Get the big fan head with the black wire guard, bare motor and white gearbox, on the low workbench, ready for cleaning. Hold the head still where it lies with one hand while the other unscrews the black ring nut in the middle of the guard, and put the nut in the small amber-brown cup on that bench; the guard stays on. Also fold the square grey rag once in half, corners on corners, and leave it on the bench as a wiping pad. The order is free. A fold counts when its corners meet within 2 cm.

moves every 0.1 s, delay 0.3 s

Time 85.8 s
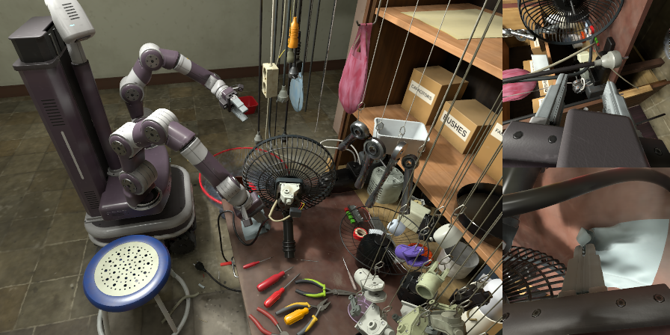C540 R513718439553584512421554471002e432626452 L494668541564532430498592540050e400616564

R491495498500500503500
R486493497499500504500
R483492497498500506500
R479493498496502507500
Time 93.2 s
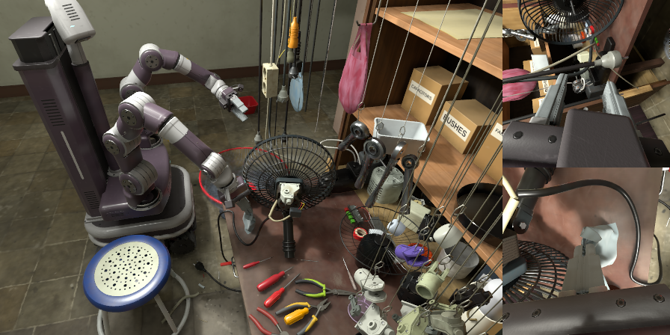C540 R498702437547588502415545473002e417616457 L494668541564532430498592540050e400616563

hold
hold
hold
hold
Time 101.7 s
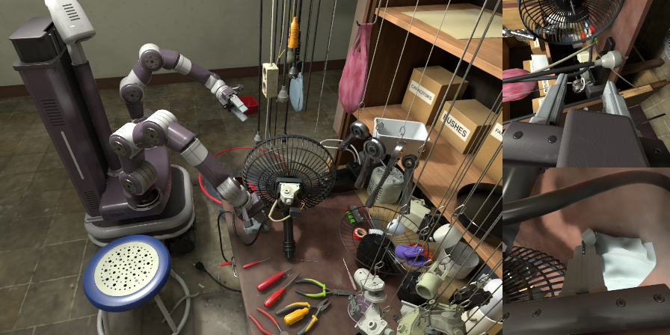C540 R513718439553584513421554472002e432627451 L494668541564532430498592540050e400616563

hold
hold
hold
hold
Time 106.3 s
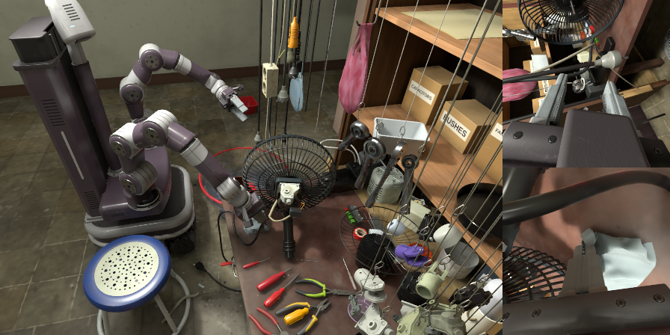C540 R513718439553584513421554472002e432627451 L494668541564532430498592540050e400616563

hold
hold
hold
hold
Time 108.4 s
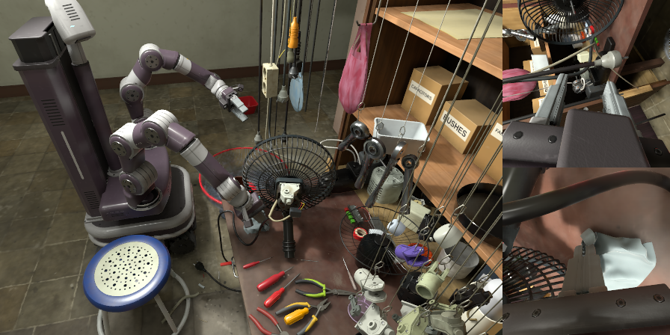C540 R513718439553584513421554472002e432627451 L494668541564532430498592540050e400616563

hold
hold
hold
hold
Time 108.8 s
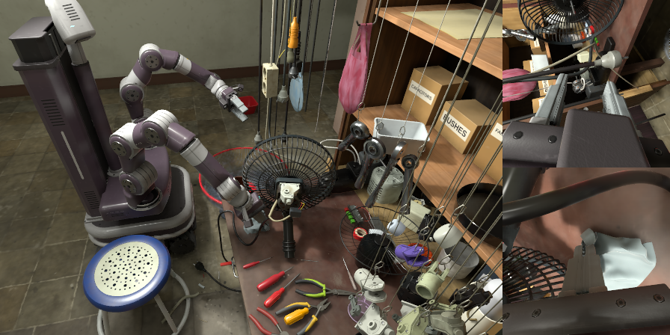C540 R513718439553584513421554472002e432627451 L494668541564532430498592540050e400616563

hold
hold
hold
hold
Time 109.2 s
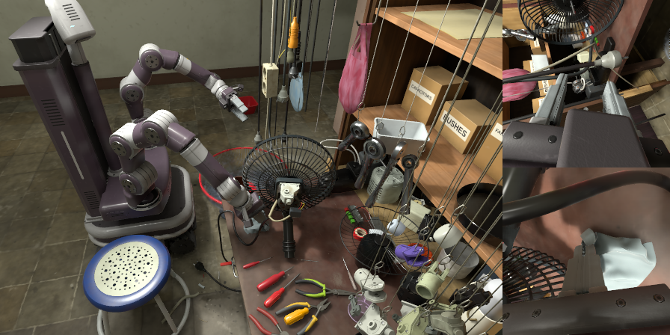C540 R513718439553584513421554472002e432627451 L494668541564532430498592540050e400616563

hold
hold
hold
hold
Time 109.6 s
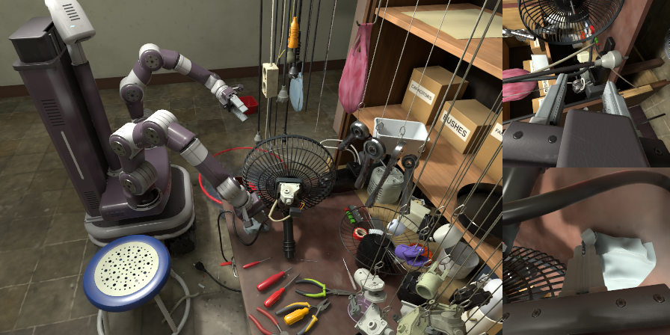C540 R513718439553584513421554472002e432627451 L494668541564532430498592540050e400616563

hold
hold
hold
hold
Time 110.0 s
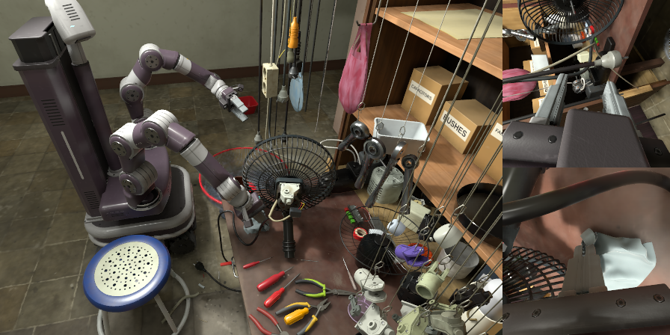C540 R513718439553584513421554472002e432627451 L494668541564532430498592540050e400616563

hold
hold
hold
hold
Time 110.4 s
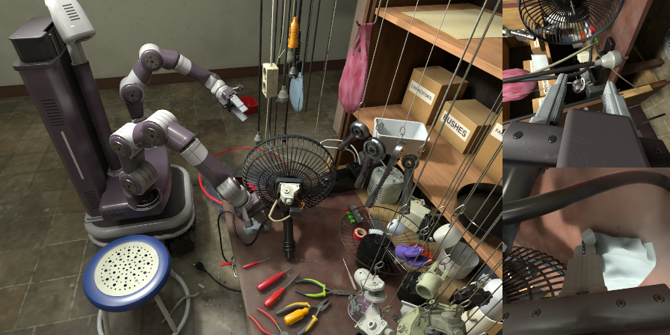C540 R513718439553584513421554472002e432627451 L494668541564532430498592540050e400616563

hold
hold
hold
hold
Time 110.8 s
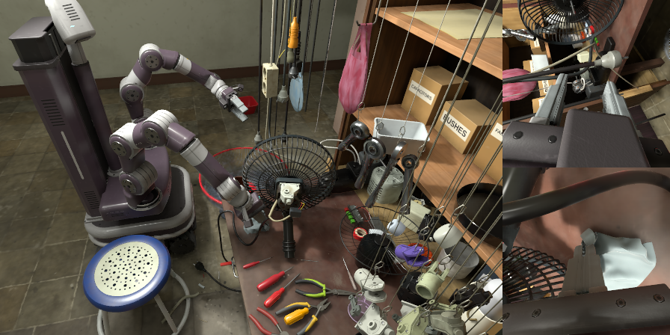C540 R513718439553584513421554472002e432627451 L494668541564532430498592540050e400616563

hold
hold
hold
hold
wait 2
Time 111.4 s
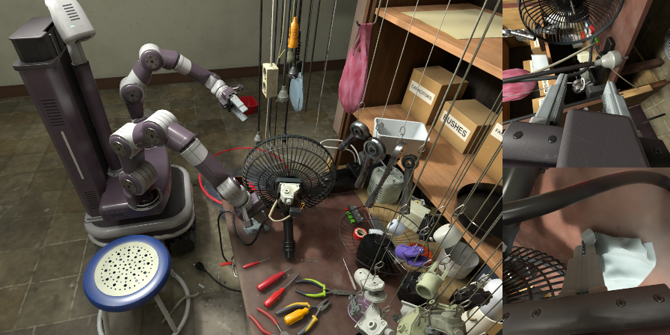C540 R513718439553584513421554472002e432627451 L494668541564532430498592540050e400616563

hold
L499499501488494514460
L499499501476488527460
L500499500471485533460
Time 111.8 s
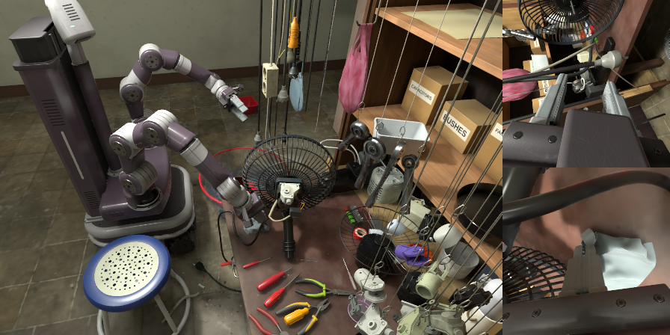C540 R513718439553584513421554472002e432627451 L494668541564532430498592540050e400616563

L500499500470485533483
L499499500470485533500
L498501497471486531500
L497507480476492523500
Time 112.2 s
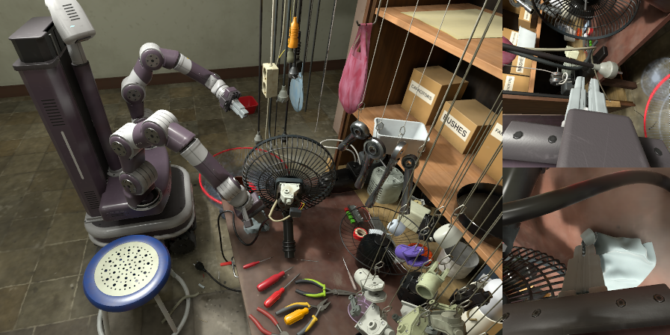C540 R513718439553584513421554472002e432627451 L494668541564532430453589499000e401615564

L495514461480497513500
L493517451482499508500
L491517449483499508500
L490516448484499508500
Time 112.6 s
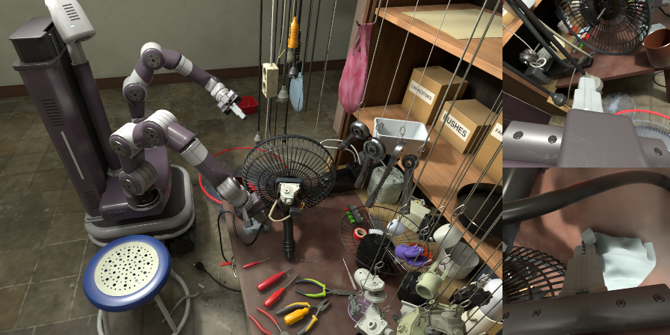C540 R513718439553584513421554472002e432627451 L493671532562527427430561463000e403615562

L489514448485498508500
L488513448487497508500
L487512447489497508500
L485512447490496508500
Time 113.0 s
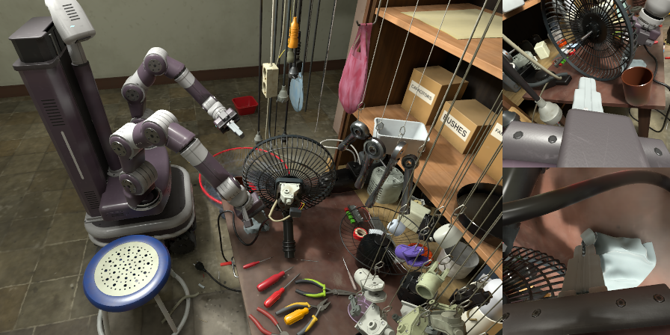C540 R513718439553584513421554472002e432627451 L490678510562516423425541449000e407619556

L484512448491495509500
L483512449493494509500
L484513450495494510500
L484517451496492511500
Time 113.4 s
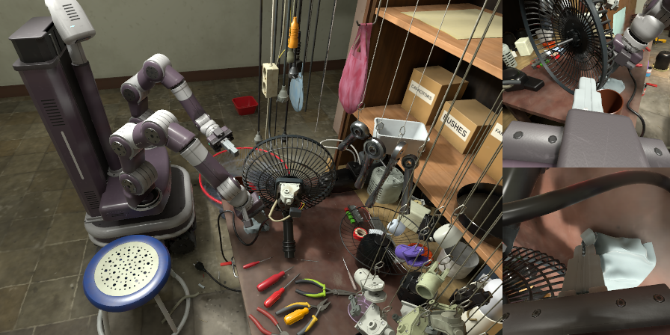C540 R513718439553584513421554472002e432627451 L485683488565512425424522439000e409622546

L486521452498490512500
L490527458501489512500
L496532465503488513500
L504538475505487512500
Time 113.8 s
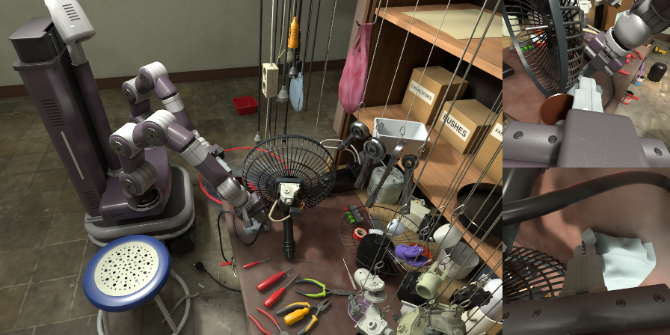C540 R513718439553584513421554472002e432627451 L480691467571518432430506429000e407625533

L512540483506486511500
L520537486506484508500
L524531486504482505500
L524524485502483503500
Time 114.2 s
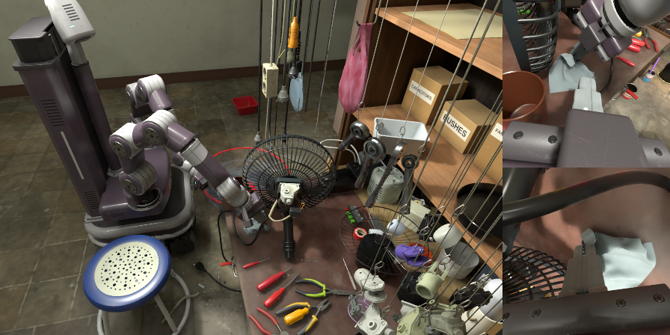C540 R513718439553584513421554472002e432627451 L482706455578535448445499416000e409632519

L522517486501485501500
L514509492501490500500
hold
hold
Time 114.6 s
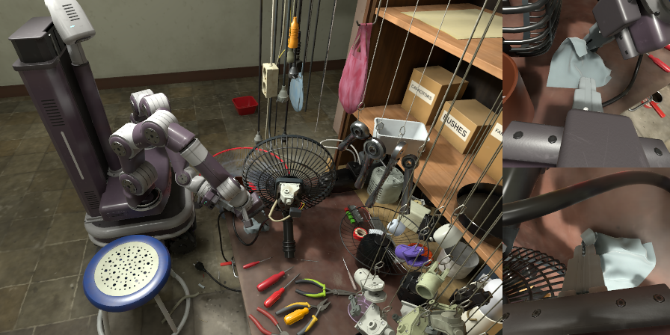C540 R513718439553584513421554472002e432627451 L492717449586541470467499406000e414644505

hold
hold
hold
hold
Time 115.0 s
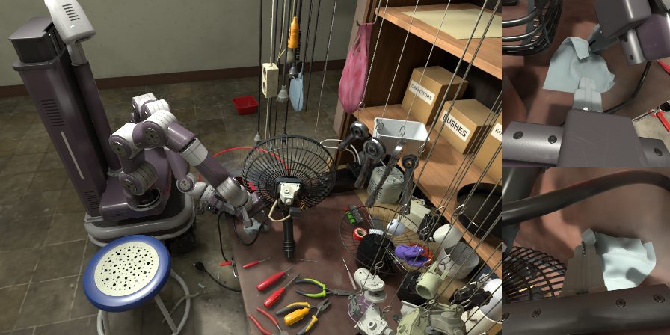C540 R513718439553584513421554472002e432627451 L494718449587541473470499404000e415645504

L500498500
hold
L500499500
hold
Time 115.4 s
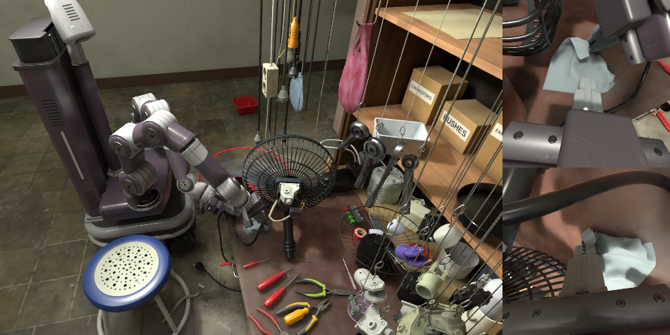C540 R513718439553584513421554472002e432627451 L494718449587541473470500404000e415645504

hold
hold
hold
hold
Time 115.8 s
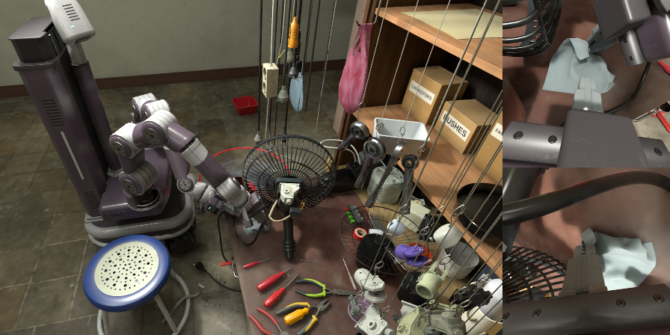C540 R513718439553584513421554472002e432627451 L494718448587541473470500404000e415645504

hold
hold
hold
hold
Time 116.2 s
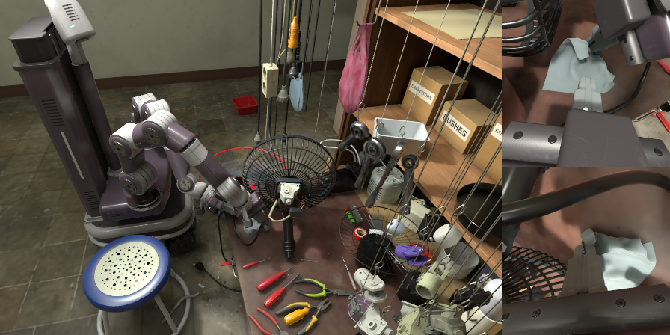C540 R513718439553584513421554472002e432627451 L494718448587541473470500404000e415645504

hold
hold
hold
hold
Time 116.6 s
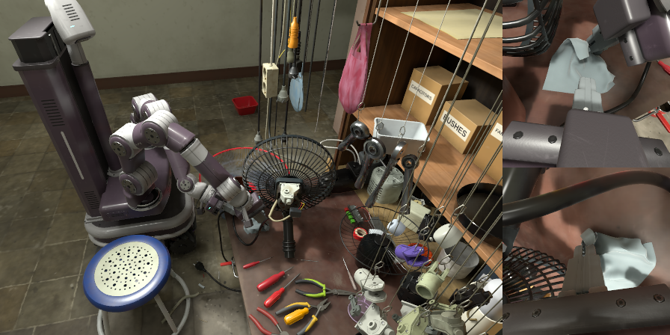C540 R513718439553584513421554472002e432627451 L494718448587541473470500404000e415645504

hold
hold
L504503500
L508507499
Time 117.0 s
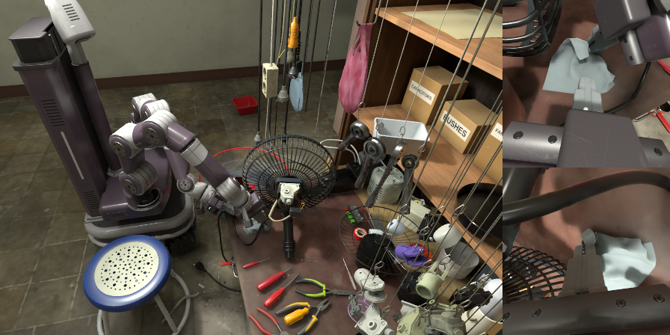C540 R513718439553584513421554472002e432627451 L494718448587541473470500404000e415645504

L508510498
L506509499
L504509500
L503507500
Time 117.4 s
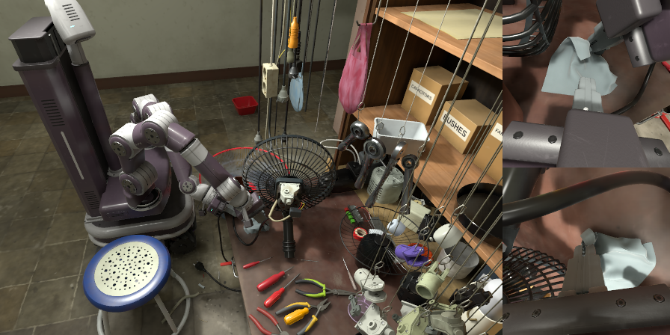C540 R513718439553584513421554472002e432627451 L497721448587541473471500404000e417648503

hold
R500499500 L500503500
hold
hold
